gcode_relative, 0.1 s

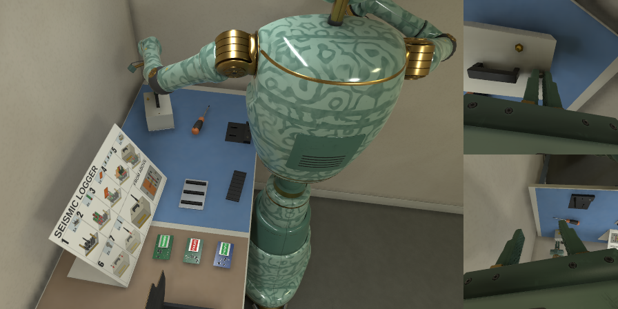R 397 -125 392, 24 47 -85, -97 1 -26, 58. L 432 545 109, 0 1 -100, 99 12 0, 8. Base. Camera -752 301 1040, 66 -6 -75, -4 -100 5

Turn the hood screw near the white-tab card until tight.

T2 G91 G1 X0.0 Y0.1 Z0.0 A-0.4 B-0.1 C-11.7 S0.0
